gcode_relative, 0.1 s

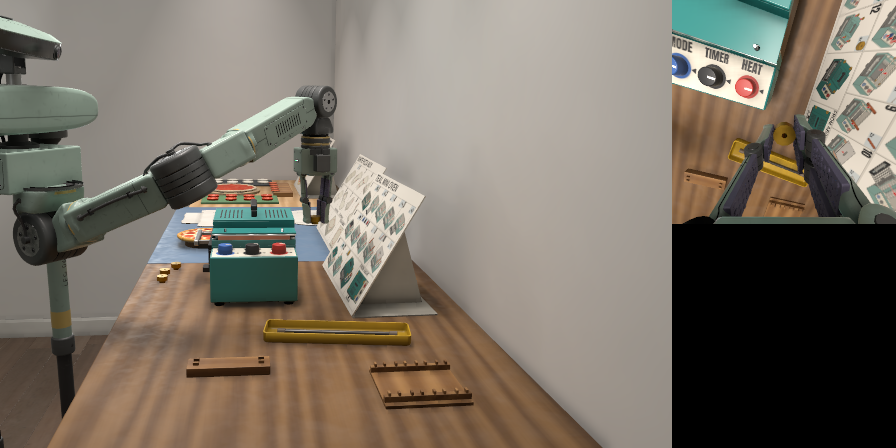R 692 284 209, 1 0 -100, 72 69 0, 24. Base. Camera 1199 -1028 473, -32 93 -20, 94 33 2

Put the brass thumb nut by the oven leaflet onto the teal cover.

G91 G1 X-10.4 Y5.3 Z12.4 A0.2 B-0.1 C11.7 S19.7
